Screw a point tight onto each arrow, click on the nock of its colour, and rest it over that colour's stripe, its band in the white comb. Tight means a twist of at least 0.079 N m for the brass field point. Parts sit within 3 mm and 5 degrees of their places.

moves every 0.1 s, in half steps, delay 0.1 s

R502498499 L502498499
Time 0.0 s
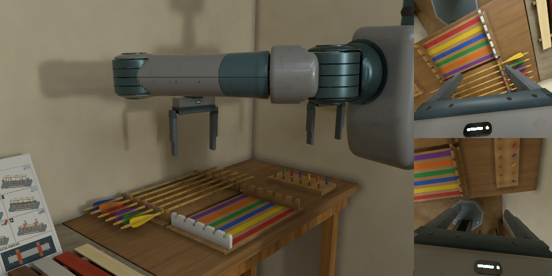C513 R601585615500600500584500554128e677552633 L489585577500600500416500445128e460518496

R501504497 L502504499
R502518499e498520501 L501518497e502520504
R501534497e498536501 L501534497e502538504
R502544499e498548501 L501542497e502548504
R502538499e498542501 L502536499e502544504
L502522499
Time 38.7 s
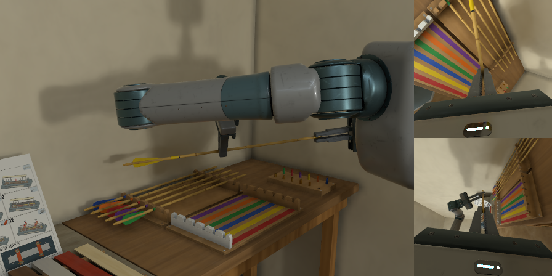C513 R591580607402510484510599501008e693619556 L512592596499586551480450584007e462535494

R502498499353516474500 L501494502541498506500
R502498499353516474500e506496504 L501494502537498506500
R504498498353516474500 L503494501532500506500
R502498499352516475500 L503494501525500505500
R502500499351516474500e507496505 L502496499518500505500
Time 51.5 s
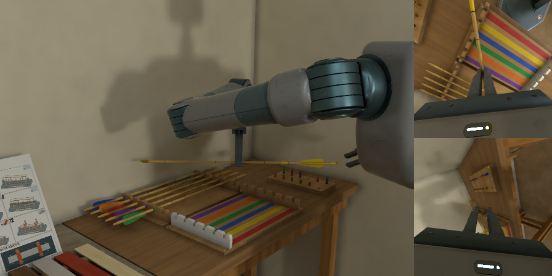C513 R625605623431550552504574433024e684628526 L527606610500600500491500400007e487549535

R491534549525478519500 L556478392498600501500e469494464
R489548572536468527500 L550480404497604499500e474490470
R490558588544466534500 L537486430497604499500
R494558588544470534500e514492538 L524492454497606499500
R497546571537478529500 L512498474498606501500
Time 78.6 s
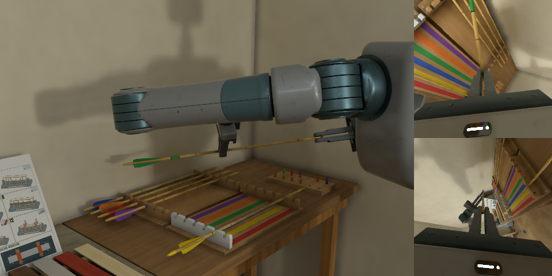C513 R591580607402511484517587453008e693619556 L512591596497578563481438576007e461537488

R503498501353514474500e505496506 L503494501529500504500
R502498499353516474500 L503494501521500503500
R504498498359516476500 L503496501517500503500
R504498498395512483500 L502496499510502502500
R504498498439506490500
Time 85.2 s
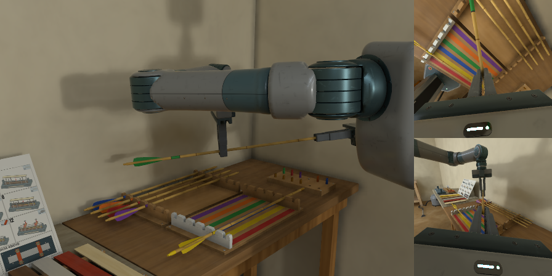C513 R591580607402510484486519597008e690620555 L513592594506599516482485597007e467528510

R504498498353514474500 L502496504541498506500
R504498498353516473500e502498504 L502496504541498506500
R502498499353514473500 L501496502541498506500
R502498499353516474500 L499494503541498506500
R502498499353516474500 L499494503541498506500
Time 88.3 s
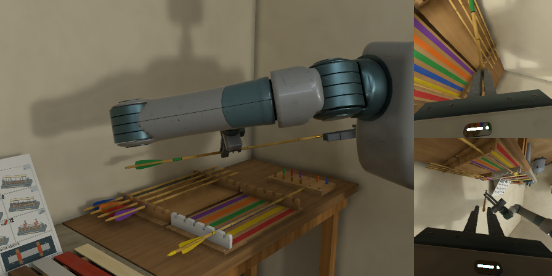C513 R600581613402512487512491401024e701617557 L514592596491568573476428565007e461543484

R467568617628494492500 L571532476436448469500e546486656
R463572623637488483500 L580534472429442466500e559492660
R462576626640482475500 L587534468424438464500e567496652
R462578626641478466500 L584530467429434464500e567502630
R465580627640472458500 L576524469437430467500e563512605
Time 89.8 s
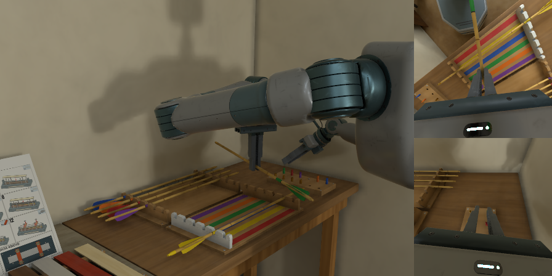C513 R581626688436565541563513577024e679592595 L539603588500600499410500456007e481548527

L470508521500394500500
R499500503507498496500 L453512537501394502500
L441516547501396502500e503506501
R499498498 L433518553501400502500
R499498498500500500500 L435516550503412501500
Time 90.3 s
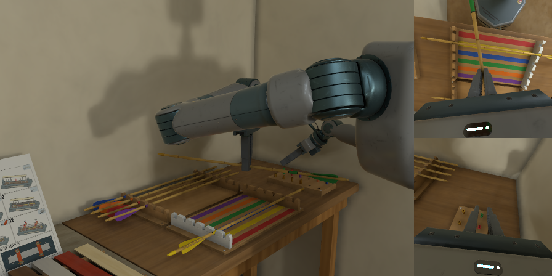C513 R580627692439566545559500581024e677590597 L532605593501600499457499410007e481552527

L446514540503430501500
L462508528503452501500
L478504515501472502500
L492500506
hold
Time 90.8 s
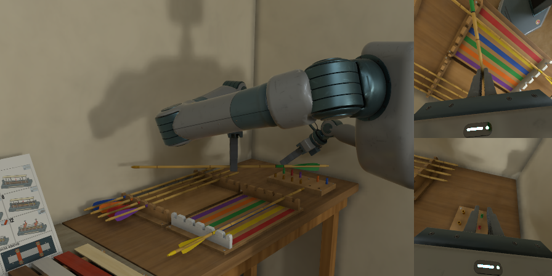C513 R580627692439566545559500581024e677590597 L522608601501600500504500400007e482552527

hold
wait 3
L499498498
L499498498500498500500
hold
hold
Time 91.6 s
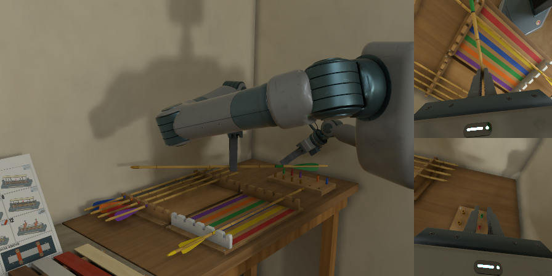C513 R580627692439566545559500581024e677590597 L522608602501600500506500400007e482552527

hold
R501506497
R501516497
R501534497
R499546498
R499542498
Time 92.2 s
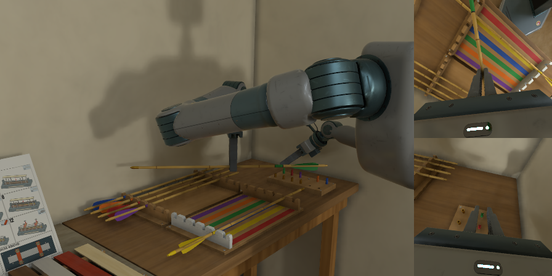C513 R580630692439566545559500581024e676591596 L522608602501600500507500400007e482553527

R501530497
R502514499
R503504496500500500476
hold
hold
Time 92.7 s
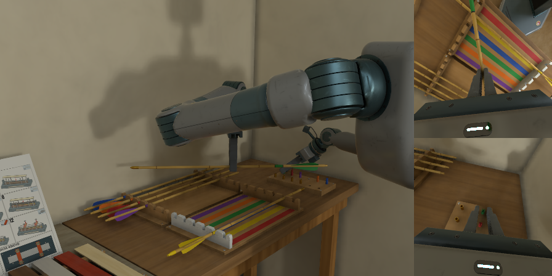C513 R580636692439566545559500581022e675592595 L522608602501600500507500400007e482553527

hold
hold
R499494498
R499488498
R499470498
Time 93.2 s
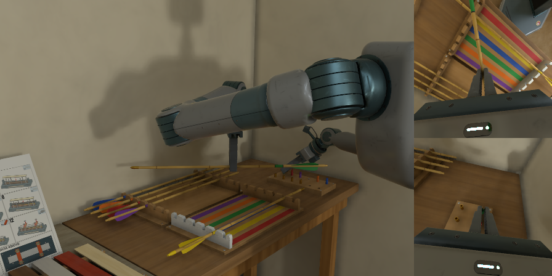C513 R580636692439566545559500581009e675592595 L522608602501600500507500400007e482553527

R500452496
R506442490497504504500
R514442479491510509500
R530450456480524519500
R546458430469538531500
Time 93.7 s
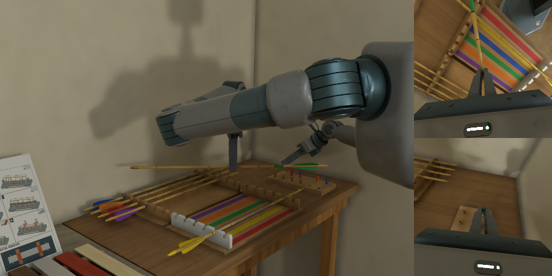C513 R580628691439565545561502579009e677591596 L521608602501600500507500400007e482553527

R566460403453554545500
R580458382443564555500
R589454369435570561500
R593454364432572565500
R593454363430572566500 L504498504
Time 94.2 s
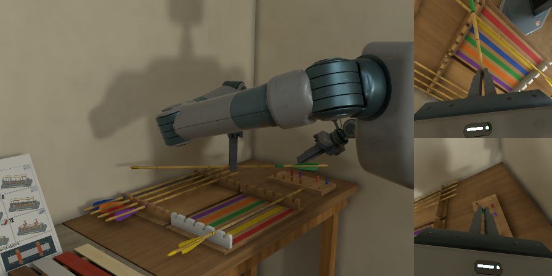C513 R594618669436560548577550540009e690605580 L522608602501600500507500400007e482553527

R593456363427572565500 L511498513
R593456363426570566500 L522498527
R593456363424568567500 L531498540
R588458367426562566500 L539498552
R577462372429558564500 L544496556
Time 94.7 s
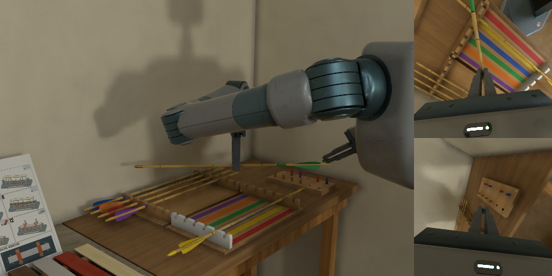C513 R613609641434555551547584471009e693621550 L525608606501600499506499400007e485553531

R551470392440548554500 L538496550
R524480412454536543500 L531498540
R499490445470522526500 L519498524
R488498468485512514500 L511498513
R489498487
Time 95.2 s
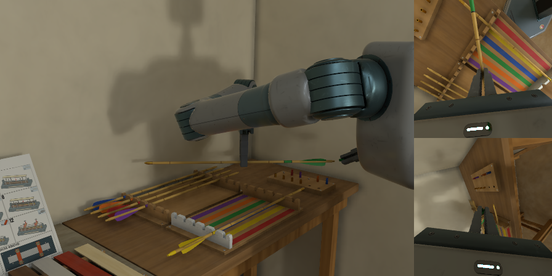C513 R621604623431551552506576435009e685628528 L532608615501600499507499400007e493552540

hold
R498498496
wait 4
R499500498
hold
hold
R502500499
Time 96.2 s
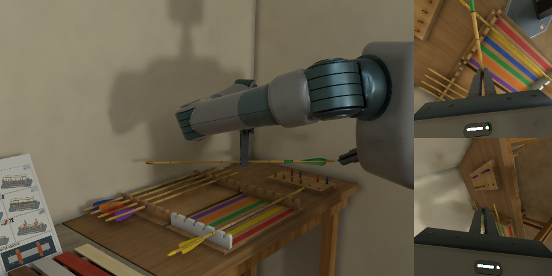C513 R619605622431550552504575434009e683628527 L532608616501600500507500400007e493552540

R500500500
R497500499
R490500498
R483498497
R476498496
R471498496
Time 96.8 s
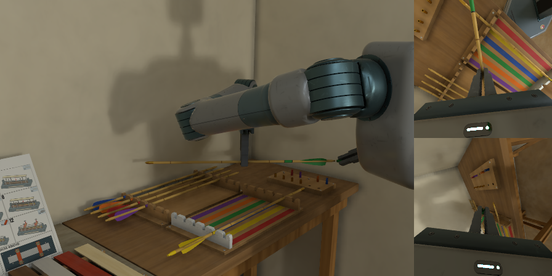C513 R618605622431550552504575434009e682628526 L532608616501600500507500400007e493552540

R469498495
R471498496
R471498496
R473496495
R475496495
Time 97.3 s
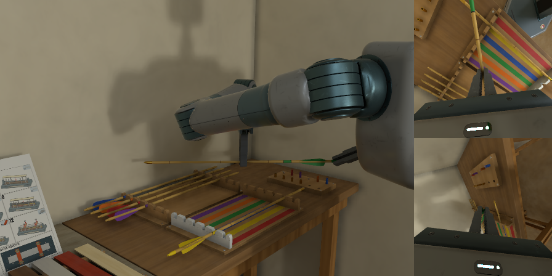C513 R613605622432551553504575434009e677629527 L531608615500600500507500400007e493552540

hold
hold
R487498495
R491498495
R502498495
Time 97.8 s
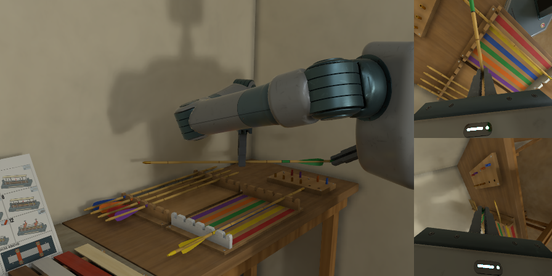C513 R612605622433551554504575434009e675629527 L530608615499600500507500400007e493552540

R512496496
R516496496499496503500
R517498498
R513500498 L506498499
hold
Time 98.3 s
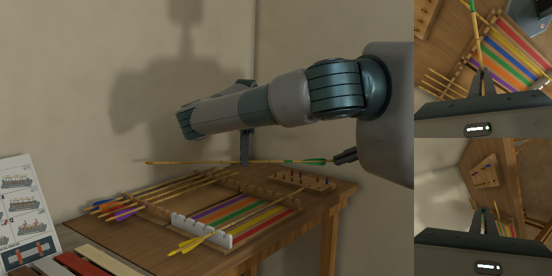C513 R614605622431551552504574433009e678629527 L532608616500600500507500400007e493552541

R506498499
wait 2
R504498500500500500515
hold
R504498498
hold
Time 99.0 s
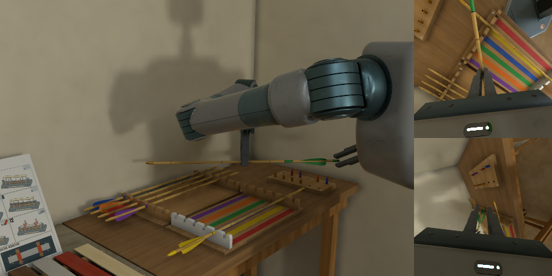C513 R615605622431551552504574433024e679628527 L532608616501600500506500400007e493552541

R510498497 L494498496
R524498499 L482498495
R543498501 L471498492500504500500
R557498503 L465496484500510500500
R555498502 L477492467500524500500
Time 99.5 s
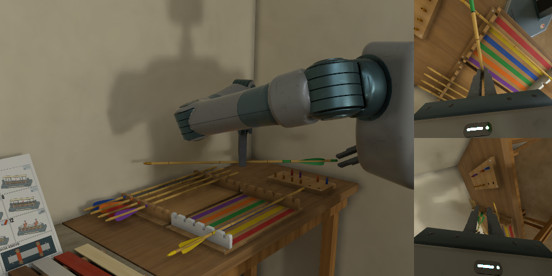C513 R618605622431551552505574433024e682628527 L530608615501600500506500400007e492552540

R538498501 L501488444500542500500e465490466
R518502505504498503500 L529482419500564500500
R503510514508494507500 L549478396500582500500
R494526537518484513500e514500488 L556478387498596501500
R488544562532472524500e524496495 L555480395497602499500
